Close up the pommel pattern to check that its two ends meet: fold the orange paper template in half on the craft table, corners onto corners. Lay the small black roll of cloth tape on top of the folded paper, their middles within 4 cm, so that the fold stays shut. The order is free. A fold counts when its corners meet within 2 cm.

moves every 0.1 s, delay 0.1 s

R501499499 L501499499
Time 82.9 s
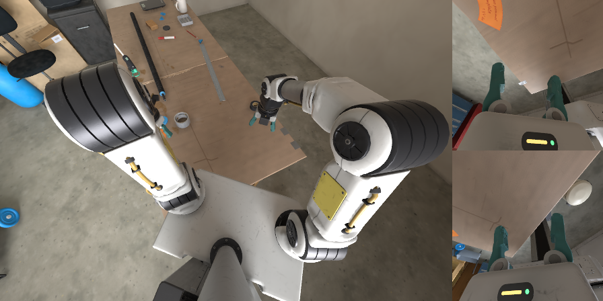C564 R535635343500600500595500468072e550543276 L434638338500600500595500468072e463537283

L499501500501497500500
L497504501501493501500
L494508503502489502500
L491512505503485502500
L489514506504482502500
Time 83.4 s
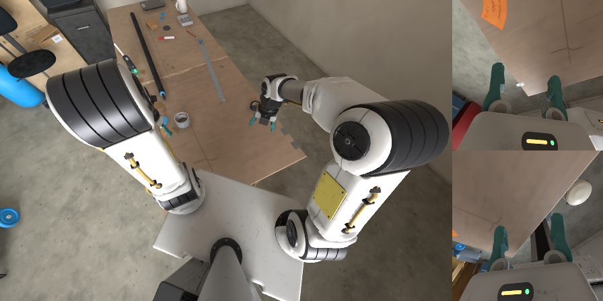C564 R535634343500600500595500468072e550543276 L431641339498600502598502482072e461538286

L489514507504481502500
R500499498 L490513507504481503500
L490514506504481503500
L490514506504481503500
L490514506504481503500
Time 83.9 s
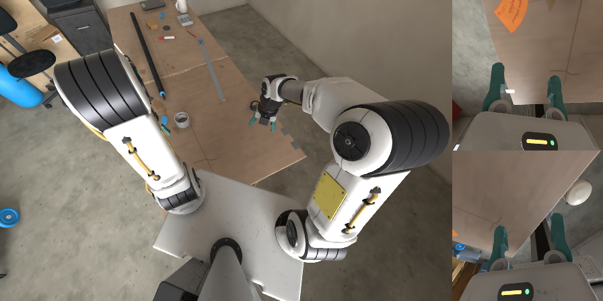C564 R535634343500600500595500468072e550543276 L425649343493600507599506516072e458540294

L490514506504481503500
L489513506504482503500
L489513506504482503500
L490514506504481503500
L490514506504481502500
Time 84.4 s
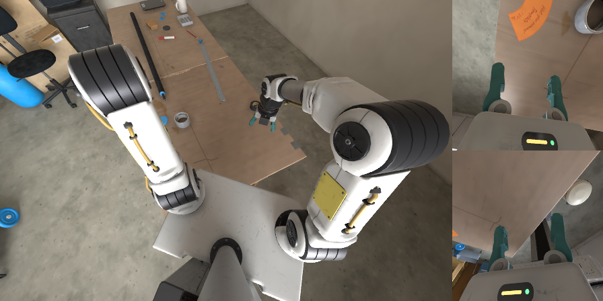C564 R535634343500600500595500468072e550543276 L420657347485599509587509548072e456544303

L489513506504481502500
L489513505504481503500
L490513506504482503500
L490514506504482503500
L489514506504481503500
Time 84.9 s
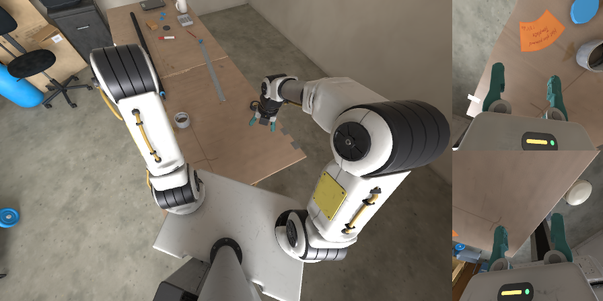C564 R535634343500600500595500468072e550543276 L414664351478597509567508574072e456549313

L490514506504481503500
L490514506504481503500
L490513505504481503500
L490513505504482502500
L490513506504482502500
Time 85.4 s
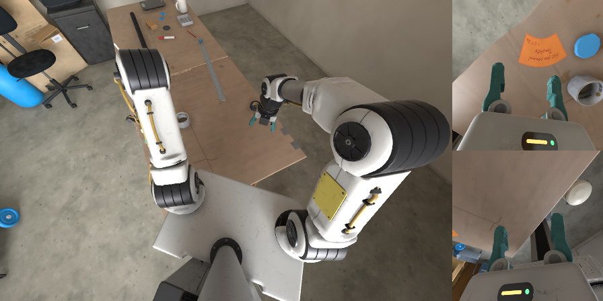C564 R535634342500600500595500468072e550543276 L409672354472596507538505592072e457557323

L490513506504481503500
L491513506503482503500
L491514506503482503500
L489519509503487502500
L485527515502494501500
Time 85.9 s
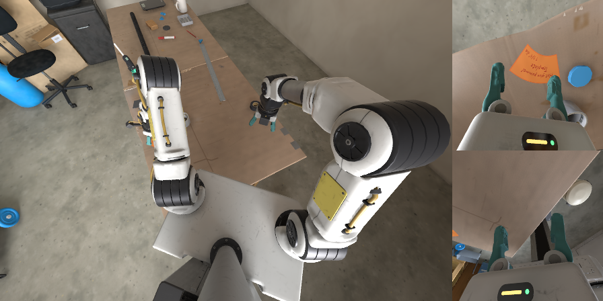C564 R535634342500600500595500468072e550543276 L403680358466594502508501600072e459568332

L485529516
L488524514
L494514509
L498505503
hold
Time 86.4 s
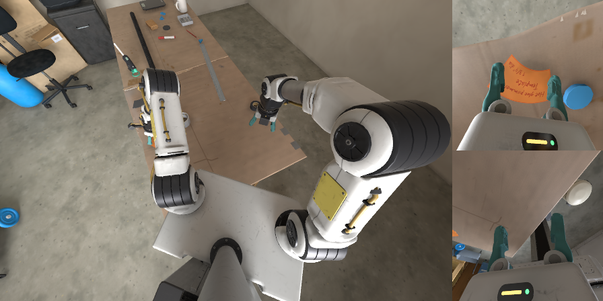C564 R535634342500600500595500468072e550543275 L398691364466594502506500600072e455579337

hold
hold
hold
hold
L501498498
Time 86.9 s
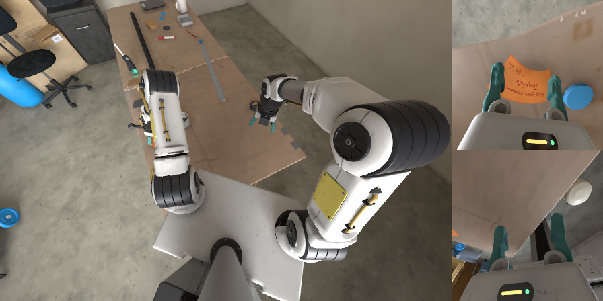C564 R535634342500600500595500468072e550543275 L398691365466594502507500600072e455579337

L501497498
hold
hold
hold
L500500499500499500500
L499502500
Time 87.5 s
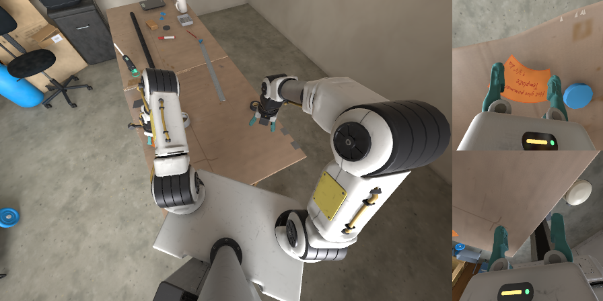C564 R535634342500600500595500468072e550543276 L398691365466594502506500600072e455579337

L498503501
L498504501499499500500
L498504500
L499504500
L499504500
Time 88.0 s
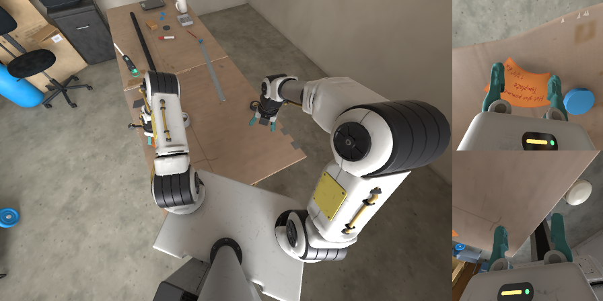C564 R535634342500600500595500468072e550543275 L397693365466594501505501600072e454582338

L500505499
L500505499
L501499499
hold
hold
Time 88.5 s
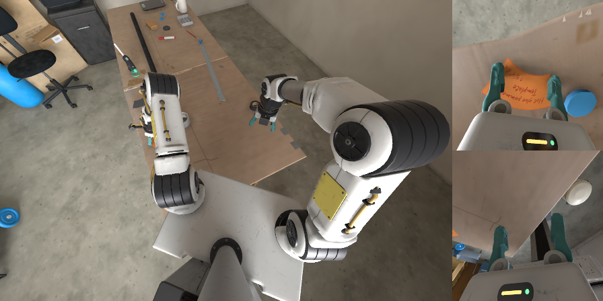C564 R535634343500600500595500468072e550543276 L396694366466594501505501600072e454583339

hold
hold
hold
L500500499
L500502499
hold
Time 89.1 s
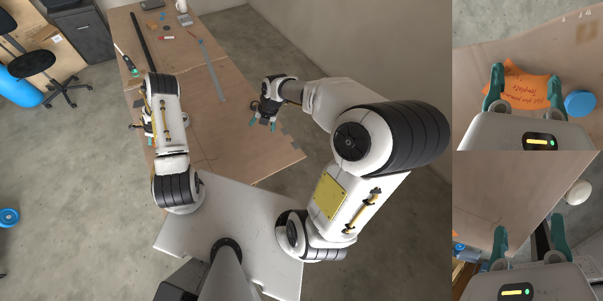C564 R535634342500600500595500468072e550543276 L396694366466594501505501600072e454583339

hold
hold
L501502499500500501490
L501502499500500501490
L502501499500500500490
hold
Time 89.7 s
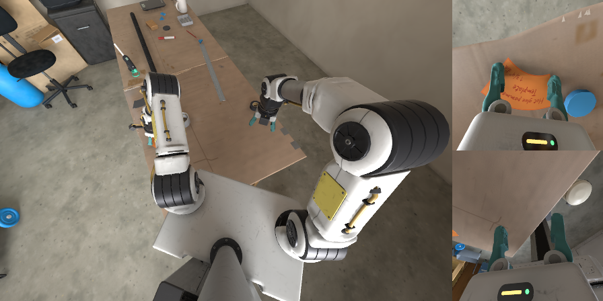C564 R535634343500600500595500468072e550543276 L396694366465594502505500600072e454583339

L503501498500500500490
L503502498499500500490
L503502498499500500490
L502502498500500499490
L502502498500500499490
